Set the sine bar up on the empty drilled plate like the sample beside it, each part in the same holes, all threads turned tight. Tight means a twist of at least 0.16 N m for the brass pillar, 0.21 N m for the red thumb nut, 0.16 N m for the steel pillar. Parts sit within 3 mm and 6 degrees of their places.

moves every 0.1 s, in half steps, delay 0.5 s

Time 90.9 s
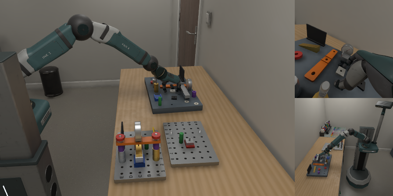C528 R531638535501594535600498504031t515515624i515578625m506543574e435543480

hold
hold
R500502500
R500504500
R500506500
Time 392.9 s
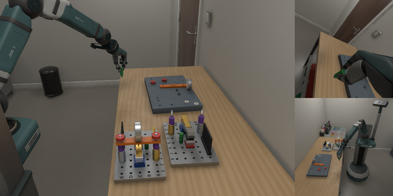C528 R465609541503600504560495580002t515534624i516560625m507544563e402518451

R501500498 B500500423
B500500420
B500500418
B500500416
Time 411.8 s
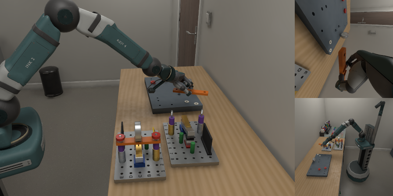C528 R547612472574563475532500595013t518527607i518565608m506545563e438523426

R515496388500520500500
R515496388500520500500
R516496390500518500500
R516496390500518500500
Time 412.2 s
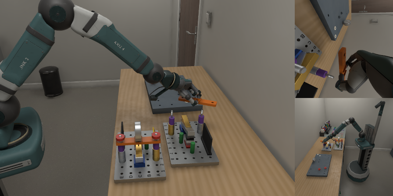C528 R550611449570563466544499590013t518527607i518565608m506545563e437521418

R516498390500518500500
R515498388500518500500
R514496391500518500500
R513494400500516500500
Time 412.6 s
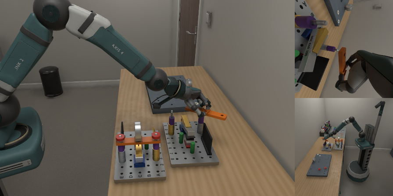C528 R553611426565563457556499583013t518527607i518565608m506545563e438519411

R510496411500514500500
R509498431500512500500
R508498450500508500500
R504498469
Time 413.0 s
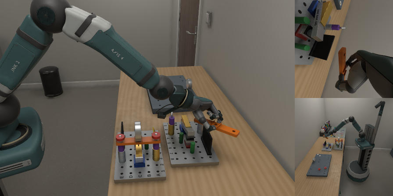C528 R556610403558563448567500574013t518527607i518565608m506545563e439520404

hold
R499498496500500500500
hold
hold
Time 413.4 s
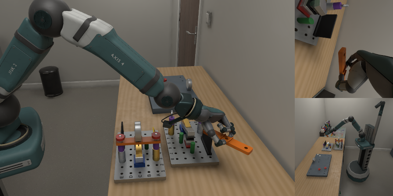C528 R558610384552563443574500567013t518527607i518565608m506545563e441521398

hold
hold
hold
hold
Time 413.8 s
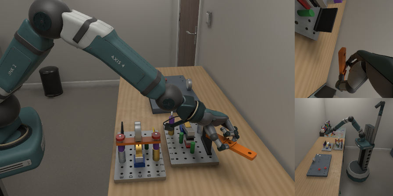C528 R559610381551563441576500565013t518527607i518565608m506545563e441522397

B500500501
B500500507
B500500516
R498500501 B500500526
R499500503 B500500535
B500500543
B500500550
B500500556
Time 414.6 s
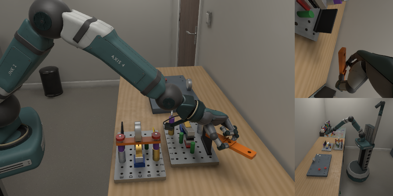C528 R559610383552563442575500566013t518527607i518565608m506545563e441522397

R498498502 B500500563
B500500569
B500500574
B500500578
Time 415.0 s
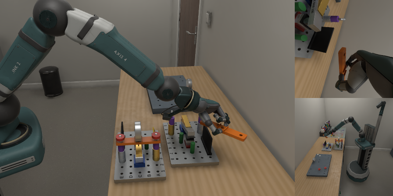C528 R559610403558563448567500574013t518527607i518565608m506545563e440522404

R500500500 B500500581
B500500583
B500500584
B500500585
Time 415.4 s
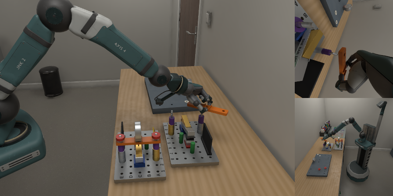C528 R554610439566563460552500585013t518527607i518565608m506545563e438521416

B500500584
B500500583
B500500581
B500500577
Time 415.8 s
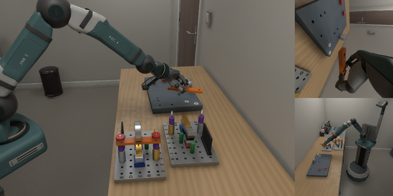C528 R539610481574563477530500595013t518527607i518565608m506545563e431522431

B500500572
B500500567
B500500561
B500500555
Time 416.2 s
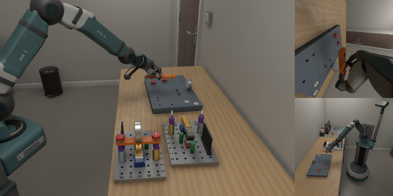C528 R513610519578563496506500600013t518527607i518565608m506545563e421522444

B500500548
R500498500 B500500541
B500500532
R501500499t499508496 B500500523
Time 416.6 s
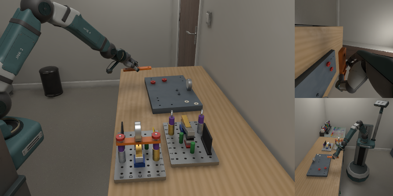C528 R484610545577563512485500599013t518527607i518565608m506545563e409522454

R501500499 B500500514
R501500499
hold
hold
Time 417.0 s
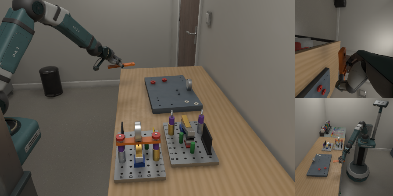C528 R463609559574563522472500596013t518527607i518565608m506545563e400522458

R503496489500502500500 B500500500
R510490475
R516482458500506500500
R521480446499508501500
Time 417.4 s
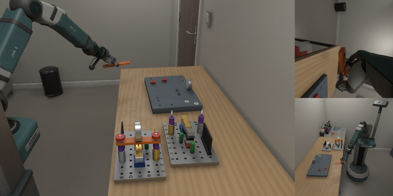C528 R457610562574563525469500595013t517527607i518566608m506545563e397522459

R526474433499510501500
R532470425499512501500
R530472429499512501500
R525478442499510501500
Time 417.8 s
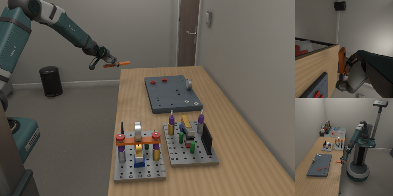C528 R459608559574563523470500595013t517527607i518566608m506545563e397520458

R520484457499508501500
R514488471
R508494482
R505498493500502500500
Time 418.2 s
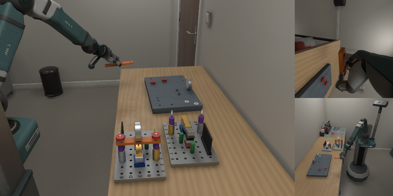C528 R464603544575564518477500597013t517527607i518566608m506545563e396514449

R501500499
hold
hold
hold
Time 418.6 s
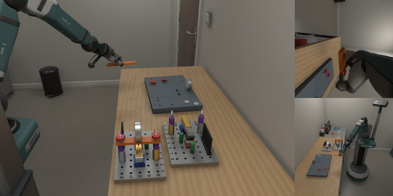C528 R467600536576564514482501598013t517527607i518566608m506545563e395511443

R499498501
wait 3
B498500500
B492500501
R499498499500500500500 B483500501
B473500501
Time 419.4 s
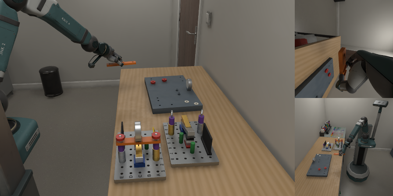C528 R467600536575564513482500598013t517527607i518566608m506545563e394511443

R500498497 B465500501
B457500502
B450500502
R499498499 B443500502
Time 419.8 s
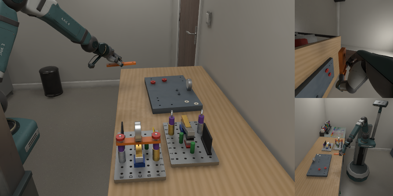C528 R467600534575564513482501598013t517527607i518566608m506545563e394511442

B438500502
B434500503
B431500503
B428500503
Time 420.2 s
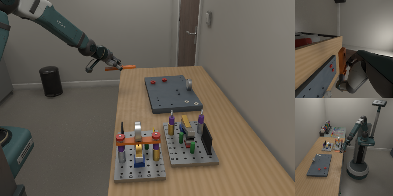C528 R468600519575564514482501598013t517527607i518566608m506545563e395511428

B428500503
B429500503
B431500502
B433500502
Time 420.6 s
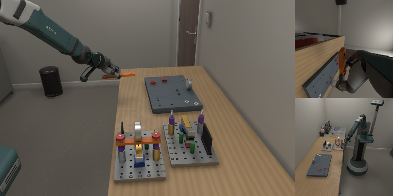C528 R468600493575564514481501598013t517527607i518566608m506545563e396511402

B437500502
B442500503
B449500502
B456500502
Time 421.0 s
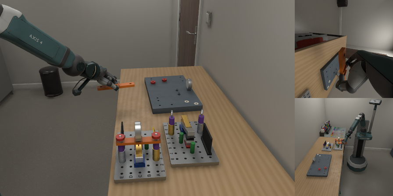C528 R469600463575564515480500598013t517527607i518566608m506545563e397511372

B464500501
B472500501
B481500501
B490500500
